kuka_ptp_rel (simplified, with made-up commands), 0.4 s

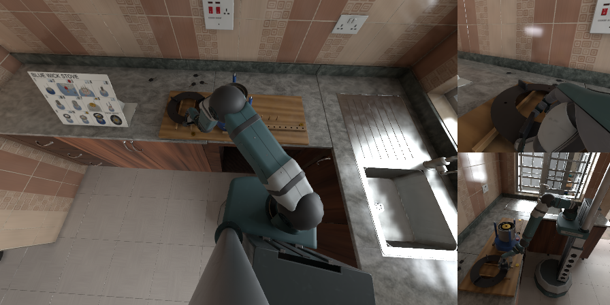R joints -50 64 93 -35 46, 478 548 60, -3 64 -77, 96 24 16, 28, tips 16 18 124, 15 77 125, 6 44 69. Torso joints 784. Base. Head 12 67. Camera -3 185 831, 38 8 -92, 20 -98 0

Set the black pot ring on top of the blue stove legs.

PTP_REL {A1 0.64, A2 -2.43, A3 -0.30, A4 7.56, A5 -12.23}
GRIP(13.0)
SET_middle({middle_x 0.0, middle_y 0.0, middle_z -1.9})
